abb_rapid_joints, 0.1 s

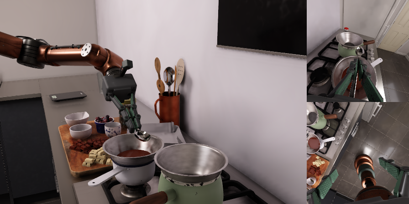R joints 99 35 -71 80 -77 97 -114, 510 25 1312, 0 0 -100, 0 -100 0, 138. L joints 24 63 -21 92 98 -44 -38, 685 381 1104, 60 -59 -54, -70 -72 0, 6. Torso joints 591. Camera 1047 -319 1388, -38 89 -27, 92 39 -2
T_ROB_R: MoveAbsJ [99.3,35.0,-71.3,79.6,-77.4,97.0,-113.8], vmax, fine, tool0;
T_ROB_R: g_MoveTo 138.0;
T_ROB_L: MoveAbsJ [24.1,62.8,-21.1,92.0,97.9,-44.4,-38.4], vmax, fine, tool0;
T_ROB_L: g_MoveTo 5.7;
Set_torso [591.1];

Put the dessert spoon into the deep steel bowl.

T_ROB_L: MoveAbsJ [25.9,63.7,-20.9,93.1,97.5,-45.5,-35.7], vmax, fine, tool0;
T_ROB_L: g_MoveTo 0.5;
